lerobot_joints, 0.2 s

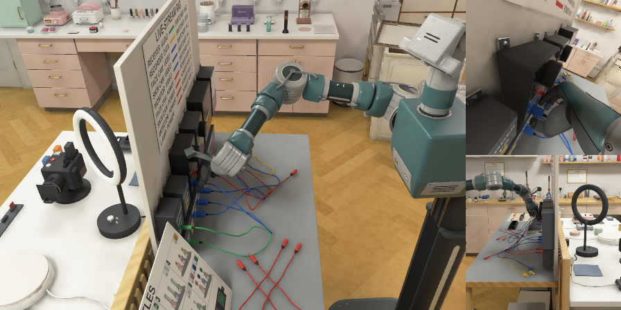R joints 102 10 -115 73 -111 98 -24, 672 -81 180, 39 -7 -92, 2 -100 8, 30, tips 24 22 124, 22 68 127, 3 66 125, -10 40 66, -21 39 60. Torso joints 733. Base. Camera 576 897 972, 0 -81 -58, -100 3 -3
{"j1.pos": 102.3, "j2.pos": 10.5, "j3.pos": -115.1, "j4.pos": 72.8, "j5.pos": -110.5, "j6.pos": 98.4, "j7.pos": -24.5, "grip.pos": 32, "thumb_x.pos": 24.4, "thumb_y.pos": 22.0, "thumb_z.pos": 124.4, "index_x.pos": 21.7, "index_y.pos": 68.5, "index_z.pos": 127.3, "middle_x.pos": 3.0, "middle_y.pos": 66.3, "middle_z.pos": 125.1, "ring_x.pos": -9.8, "ring_y.pos": 40.3, "ring_z.pos": 65.8, "little_x.pos": -21.4, "little_y.pos": 39.3, "little_z.pos": 59.8, "t1.pos": 732.7, "forward.pos": 0.0, "left.pos": 0.0, "turn_left.pos": 0.0}

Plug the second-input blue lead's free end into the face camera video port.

{"j1.pos": 102.4, "j2.pos": 10.5, "j3.pos": -115.0, "j4.pos": 73.1, "j5.pos": -110.5, "j6.pos": 98.5, "j7.pos": -24.3, "grip.pos": 30, "thumb_x.pos": 22.9, "thumb_y.pos": 22.5, "thumb_z.pos": 124.9, "index_x.pos": 21.7, "index_y.pos": 72.0, "index_z.pos": 126.3, "middle_x.pos": 4.1, "middle_y.pos": 60.6, "middle_z.pos": 125.0, "ring_x.pos": -9.5, "ring_y.pos": 40.1, "ring_z.pos": 65.1, "little_x.pos": -21.5, "little_y.pos": 39.0, "little_z.pos": 59.4, "t1.pos": 732.7, "forward.pos": -0.1, "left.pos": 0.1, "turn_left.pos": 0.0}
